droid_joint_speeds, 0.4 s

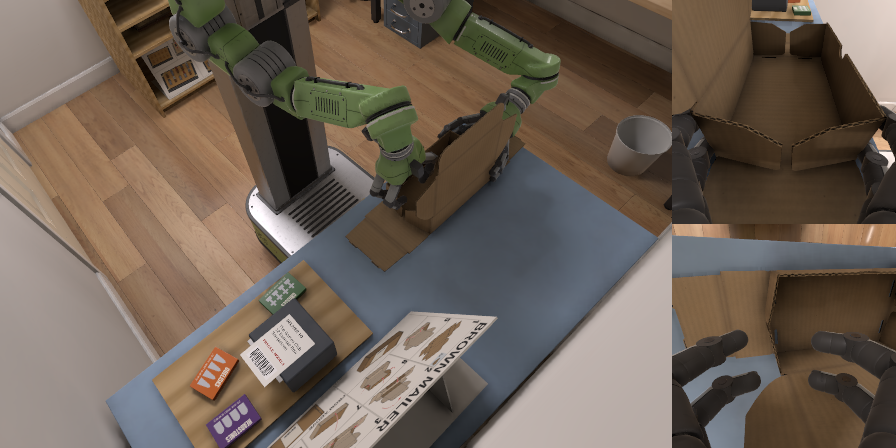R joints -8 -10 77 44 64 -138 -27, 519 -90 119, 1 20 -98, -2 98 20, 49, tips 18 -36 138, 18 29 131, -18 28 131, -18 -28 131. L joints 19 8 45 19 106 -123 19, 521 117 32, 2 -93 -37, -100 -2 -1, 126, tips 18 77 141, 18 -72 146, -18 -70 147, -18 75 145. Torso joints 725. Base. Camera 903 -532 939, -44 29 -85, 67 74 -9

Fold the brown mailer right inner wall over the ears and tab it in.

[0.21, 0.00, 0.00, -0.02, 0.03, -0.08, -0.16, 0.70, 0.000, -0.003, 0.005, 0.000, -0.010, -0.001, 0.000, -0.008, -0.002, 0.000, 0.009, -0.002, 0.00, 0.00, 0.00, 0.00, 0.00, 0.00, 0.00, 0.06, 0.000, 0.000, 0.000, 0.000, 0.000, 0.000, 0.000, 0.000, 0.000, 0.000, 0.000, 0.000, 0.000, 0.000, 0.000, 0.000]
